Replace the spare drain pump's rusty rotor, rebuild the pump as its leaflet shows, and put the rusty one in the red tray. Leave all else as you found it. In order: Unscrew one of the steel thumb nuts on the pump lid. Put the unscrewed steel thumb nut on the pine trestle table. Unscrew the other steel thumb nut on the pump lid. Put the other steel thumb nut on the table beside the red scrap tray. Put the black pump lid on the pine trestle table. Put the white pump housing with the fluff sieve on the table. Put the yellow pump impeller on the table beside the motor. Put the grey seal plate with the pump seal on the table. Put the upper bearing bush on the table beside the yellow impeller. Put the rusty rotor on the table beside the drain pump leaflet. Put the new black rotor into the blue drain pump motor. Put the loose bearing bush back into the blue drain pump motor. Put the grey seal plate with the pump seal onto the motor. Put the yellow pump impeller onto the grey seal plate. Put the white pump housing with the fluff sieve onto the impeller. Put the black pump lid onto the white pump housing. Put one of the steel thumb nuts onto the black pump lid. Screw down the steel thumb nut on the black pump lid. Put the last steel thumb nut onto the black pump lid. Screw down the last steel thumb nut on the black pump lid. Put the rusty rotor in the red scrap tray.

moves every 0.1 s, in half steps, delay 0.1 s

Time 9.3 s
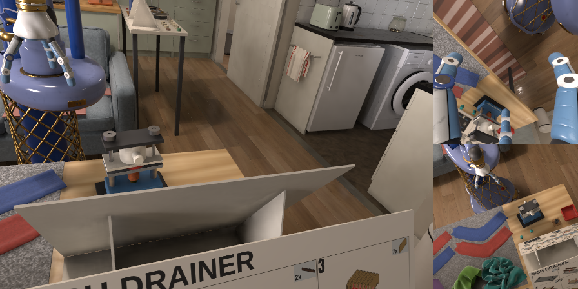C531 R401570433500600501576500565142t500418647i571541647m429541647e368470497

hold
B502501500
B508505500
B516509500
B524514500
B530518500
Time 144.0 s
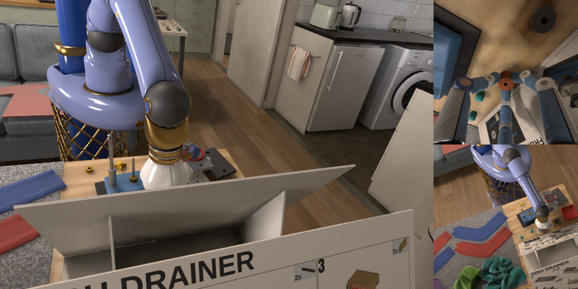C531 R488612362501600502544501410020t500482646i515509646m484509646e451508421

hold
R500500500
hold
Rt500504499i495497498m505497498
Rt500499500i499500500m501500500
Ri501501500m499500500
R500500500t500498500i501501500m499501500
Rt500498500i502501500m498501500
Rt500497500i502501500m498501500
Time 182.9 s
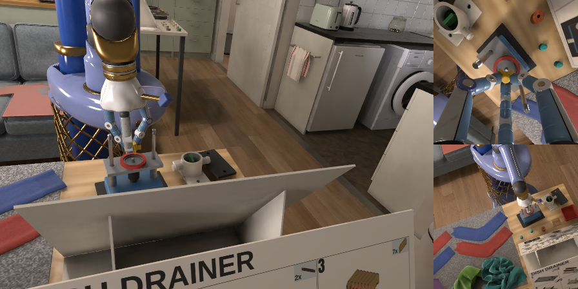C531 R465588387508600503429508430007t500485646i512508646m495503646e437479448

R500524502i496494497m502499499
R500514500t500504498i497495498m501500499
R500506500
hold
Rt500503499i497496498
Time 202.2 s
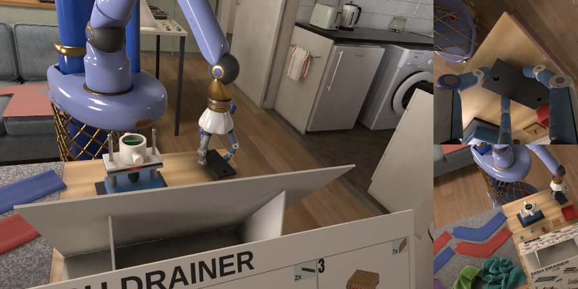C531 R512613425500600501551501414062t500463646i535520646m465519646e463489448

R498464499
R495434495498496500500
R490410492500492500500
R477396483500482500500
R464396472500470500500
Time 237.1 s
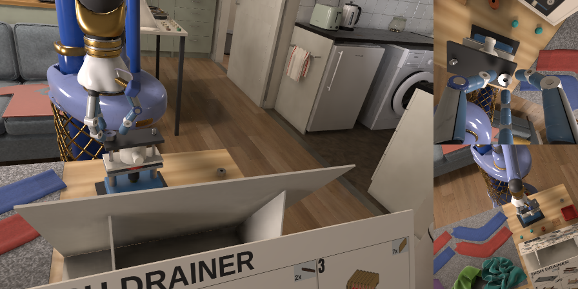C531 R457574381500600500412500452037t500474647i523513647m477513647e442478453

R498500500502386500500
R500500500500386500500
R500500502500386500500
R500500502500388500500
R500500500502388500500
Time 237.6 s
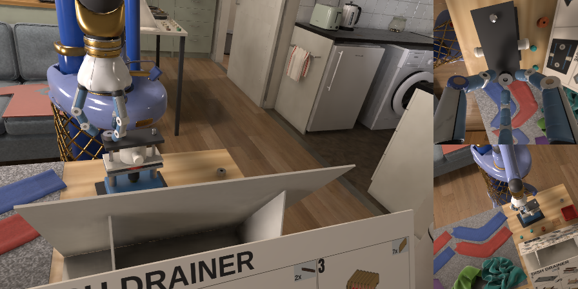C531 R457574381500600501498501400037t500474647i523513647m477513646e438477452

R500498498500386500500
R500498500500386500500
R500500500500386500500
R500500500500386500500
R500500500500386500500
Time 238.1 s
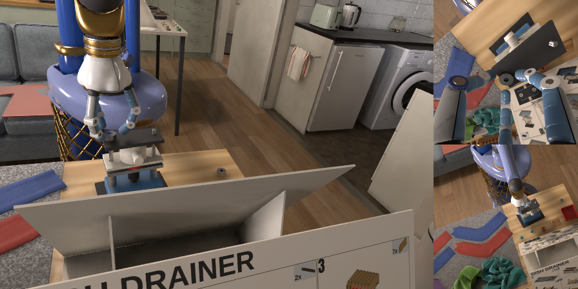C531 R457574381500600500580500440037t500474647i523513647m477513646e435477451

R500500500500388500500
R500502500500386500500
R500506500500386500500t500502500i498499500m502499500
R500508500500388500500t500503499i495497498m504498499
R500506500500388500500t500502500i498499500m501499500
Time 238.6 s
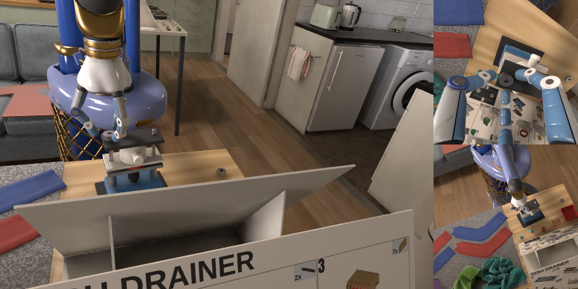C531 R457575381501600501592499540037t500474647i523513647m477513646e432477450

R500506500500386500500
R500508500500386500500m499500501
R500506500500388500500
R498500500500394500500t500503500i497498500m502499500
R500498500500432500500t500505500i495497500m505498500
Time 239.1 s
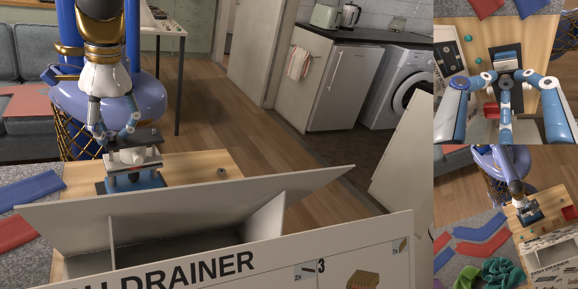C531 R457577381500600501501499600033t500476647i521512647m478512647e427478447

R500500500500472500500t500505500m505498500
Rt500505500i495497500m505498500
Rt500505500i495497500m505497500
Rt500501499i499499499m501499499
Rt500505498i494496497m506496497
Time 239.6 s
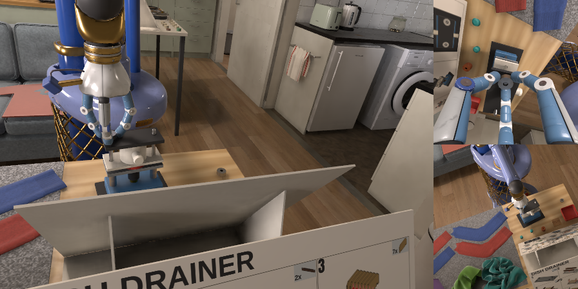C531 R457577381500600501479499598022t500481647i516509648m483510647e426478447

R500500500500508500500t500509496i489494494m511494494
R500498500500548500500t500512495i485492492m514492493
R500498500500590500500m514492493
R500498500500612500500
R500498500500614500500t500510495
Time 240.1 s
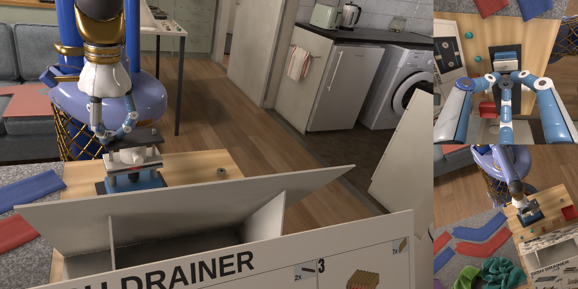C531 R457577381500600501523499597019t500483646i515507647m485510646e428478448

R500498500500616500500i485494492m512490493
R500498500500616500500
R500498500500616500500
R500498500500616502500
R500498498500614502500
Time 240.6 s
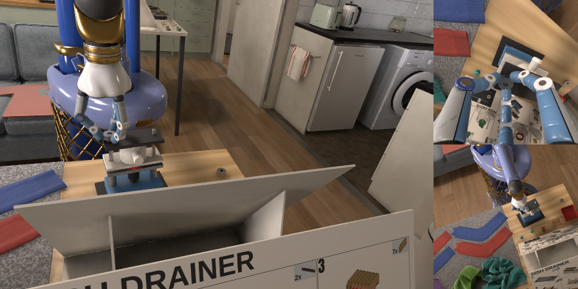C531 R457577381500600501599499515019t500483646i515508647m485510646e433478449

R500498498500614500500
R500498498500616500500i484495492
R500498498500616500500
R500498498500616500500
R498498499500616500500
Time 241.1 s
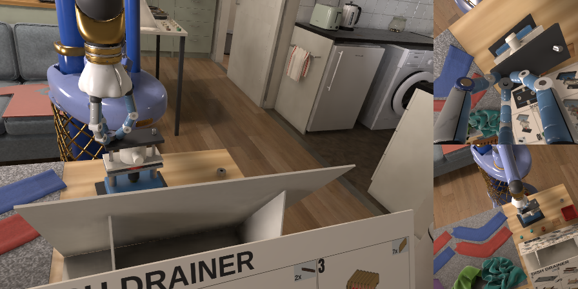C531 R457577381501600501570500428019t500482646i515508647m485510646e436478450

R498498499500616500500
R498498499500618500500
R498498499500616500500
R498498499500616502500
R498498500500614502500i484496492m511490493
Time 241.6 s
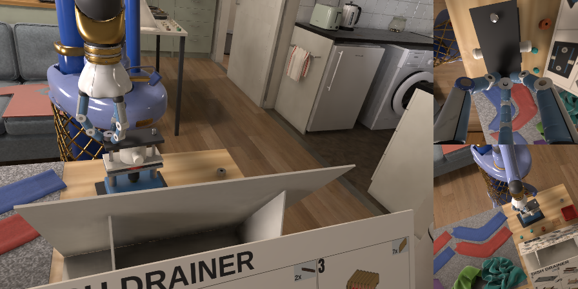C531 R457577381501600501460501408019t500482646i515507647m485509646e441478451

R498498500500616500500
R498498500498616500500
R498498500500616500500
R498498500500616500500
R498498500500616500500
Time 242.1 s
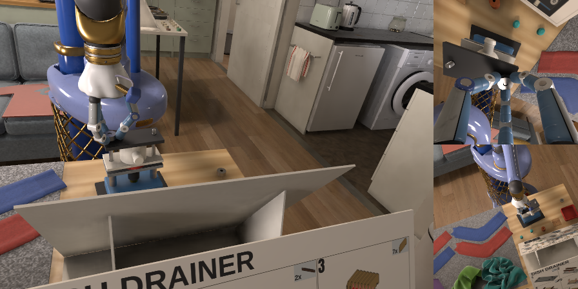C531 R457577381501600501402501481019t500482646i514508646m484509646e445479453

R499498502500616502500
R499498502500614502500
R499498502500606500500
R500498502500598500500
R500498502500586500500
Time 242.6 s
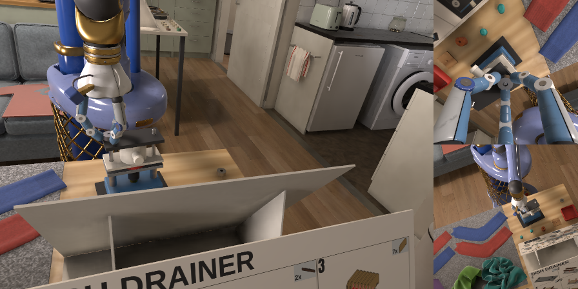C531 R457577381501600501433500574019t500482646i514508646m483509646e451480454

R500498500500574500500
R500498500500560500500
R500498500500548500500
R500498502500528502500i486495493m514491492
hold
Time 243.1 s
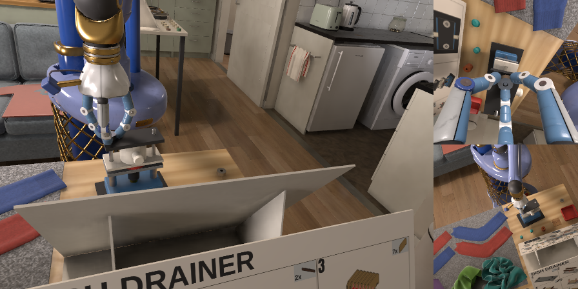C531 R457577381501600501484499599019t500482646i514509646m483509646e455482455

R502498500500502500500
hold
hold
Rt500508497i489496495m510493495
Rt500503499i496499499m503498499e509502504
R500496500t500499500i501500500m499500500
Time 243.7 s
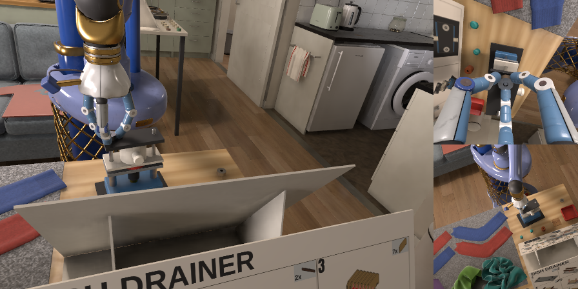C531 R457577381501600501486499599020t500482646i515509646m484509646e456482455

Rt500499500i501501500m499500500
Rt500498499i501501499m498501499
Rt500498499i501501499m498501499
Rt500495500i504503500m496502500
Rm497502500
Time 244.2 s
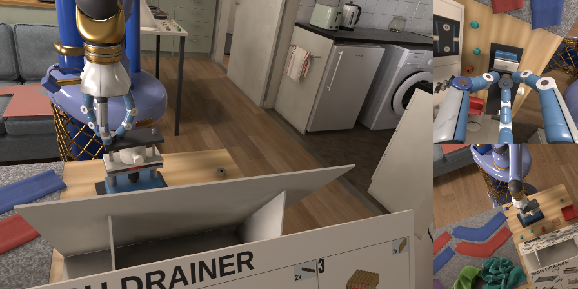C531 R457577381501600501486499599027t500478646i518510646m481511646e456482455

hold
Ri502501500
hold
R500498500e509504502
R500492500e512504505
R502480501
